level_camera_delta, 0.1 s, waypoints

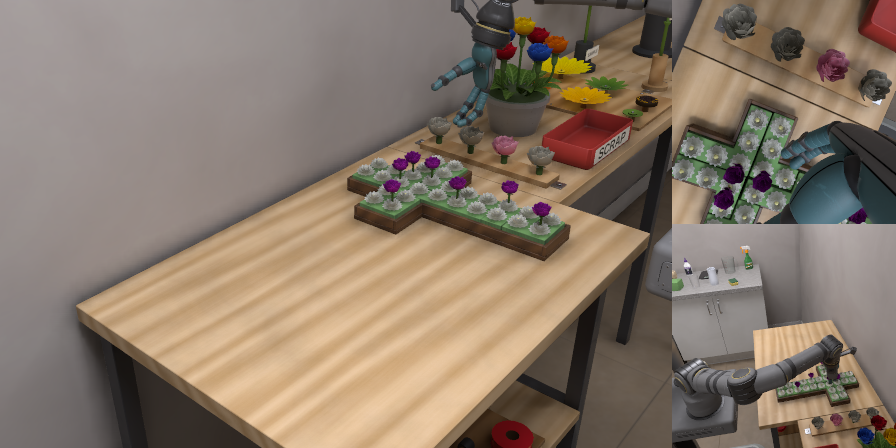R 188 477 1255, -74 58 -34, 53 82 24, 75, tips 13 -4 105, 18 84 106, 3 83 106. Base. Camera 647, -1 49 87, 100 1 0

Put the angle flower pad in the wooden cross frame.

R551461460499535500506t500495499i500505498m500507499 B499499500
